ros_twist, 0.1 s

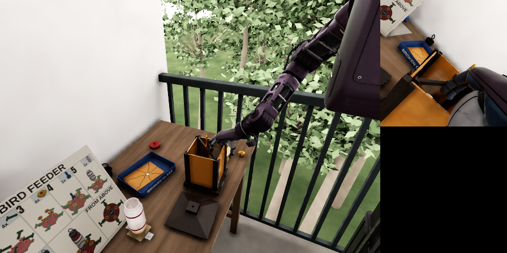R 396 -165 923, 16 4 -99, 97 19 16, 61, tips 12 3 104, 20 76 106, 5 76 105, -8 34 55, -19 34 49. Base. Camera 131 436 1450, 47 -71 -53, -84 -54 -4

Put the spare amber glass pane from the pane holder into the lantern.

twist: {linear: {x: 0.009, y: 0.125, z: 0.114}, angular: {x: -0.01, y: 0.13, z: -0.01}}
gripper: {position: 0.061}
thumb: {thumb_x: 0.000, thumb_y: 0.000, thumb_z: 0.000}
index: {index_x: 0.000, index_y: 0.000, index_z: 0.000}
middle: {middle_x: 0.000, middle_y: 0.000, middle_z: 0.000}
ring: {ring_x: 0.000, ring_y: 0.000, ring_z: 0.000}
little: {little_x: 0.000, little_y: 0.000, little_z: 0.000}
cmd_vel: {linear: {x: 0.000, y: 0.000}, angular: {z: 0.00}}
